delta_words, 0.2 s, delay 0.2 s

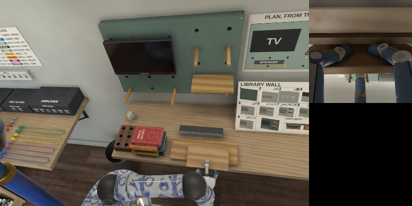R 82 1140 571, 18 1 98, -85 -50 16, 26, tips 0 -27 146, 23 12 147, -9 5 139. Base. Camera 1186, -13 73 67, 98 18 0

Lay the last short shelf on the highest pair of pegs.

R left 1 up 52 near 5 tipaway 0 close 14t500502503i498505501m512493491
